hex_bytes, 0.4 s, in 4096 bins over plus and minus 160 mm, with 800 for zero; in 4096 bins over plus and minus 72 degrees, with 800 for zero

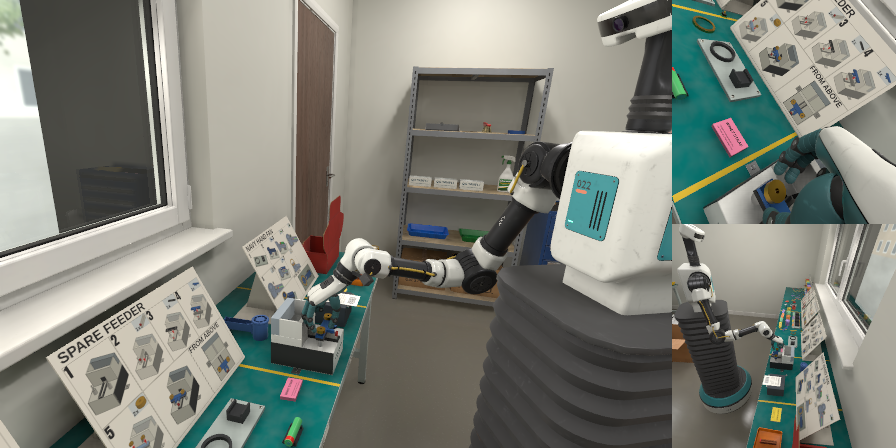R -15 541 890, 0 100 2, -96 1 -28, 33, tips 15 23 124, 24 71 125, 6 71 125, -10 41 66, -21 39 59. Base. Camera 1424, 1 27 96, 100 -4 0

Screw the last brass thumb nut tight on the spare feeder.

7F680C8417FE805372A638008008008008008007FE7EC7FE800800800800800800800800800
